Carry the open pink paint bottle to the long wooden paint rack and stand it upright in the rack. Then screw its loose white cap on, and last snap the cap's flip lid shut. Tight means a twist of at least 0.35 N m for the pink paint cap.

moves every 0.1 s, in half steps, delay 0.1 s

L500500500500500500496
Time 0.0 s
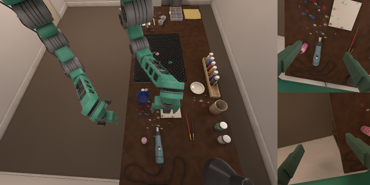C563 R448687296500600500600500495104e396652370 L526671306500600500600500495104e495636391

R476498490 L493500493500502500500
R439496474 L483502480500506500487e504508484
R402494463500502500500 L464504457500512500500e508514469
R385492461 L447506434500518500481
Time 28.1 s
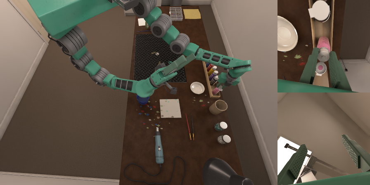C563 R544590330567426510563563546086e430679370 L640717365500600500587500451025e561657417

R547554518438548523500 L489520503501608501500
R552566504440542525500 L489522503501610501500
R559578491444538526500 L487524504501612504500
R562586479447534526500 L487526504501610504500
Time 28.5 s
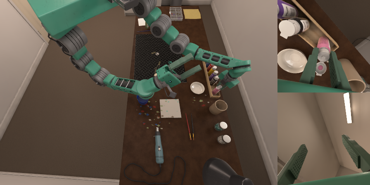C563 R555602331581444514557582495086e431678369 L640717365501600500529500404025e560656417

R562588477445534525500 L486530506501610504500
R556586471447530526500 L483532506501608504500
R550586468447528526500 L482534507503606506500
R545586463447526526500 L480536509503604506500
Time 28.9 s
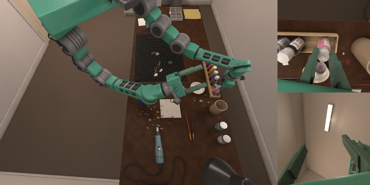C563 R567620325593464513537579452086e435677366 L640717364501600500455500411025e560656417

R542586460447526526500 L479538510503604506500e493514504
R536582457449524526500 L479540510503602506500e492516506
R532580456449522526500 L478542512502598507500e494514506
R526576453449520526500 L478542512502594507500e494510506
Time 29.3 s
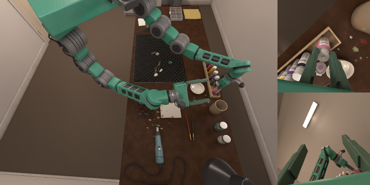C563 R576637316599485506514559421086e439676363 L640717364501600500408501462025e560657417

R523574450449518526500 L478544512503592506500e494510506
R519568449456516525500 L478544512503588506500e496508504
R518568447462514525500 L479542513504586507500e496508504
R519560449473512522500 L480542514503580506500
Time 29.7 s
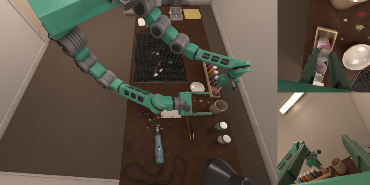C563 R581651305600503496496531405086e443673360 L639717364500600500403500523025e560657417

R518550453483510520500 L482542513503574506500
R509530470490506513500 L482542513503548506500
R501514490497502506500
hold
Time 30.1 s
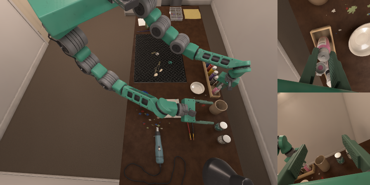C563 R585657298599511491489522403086e446671358 L639717365500600500416500554025e560657417

L482542510501502504500
hold
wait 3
R492504500
R490506502
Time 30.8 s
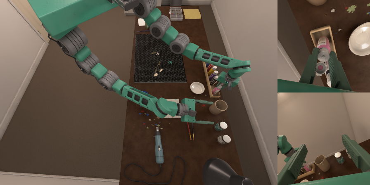C563 R585657299599511491489522403086e446671358 L639717365500600500416500555025e560657417

hold
hold
R497504497499500501500 L483542512501498504500
R504518482494504509500 L486534509501486504500
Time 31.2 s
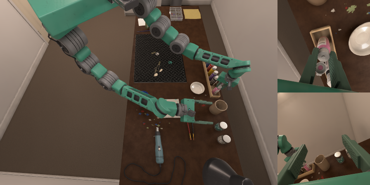C563 R584658299599511491489522403086e446671358 L639717365500600500416500555025e560657417

R511536463489506514500 L489526506501472501500
R512542453487508516500 L494514503501458501500
R511540452486508517500 L497502500500452500500
R511538452486508517500 L500500500499452501500
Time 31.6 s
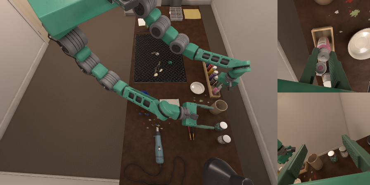C563 R587665290597520485483512402086e450668354 L639717365500600500405500532025e560656417

R511532455486506517500 L501500499500454500500
R508530455489506517500 L503500497500438500500
R507526459490506516500 L501500499500418500500
R504518473493504510500 L500500500499404499500
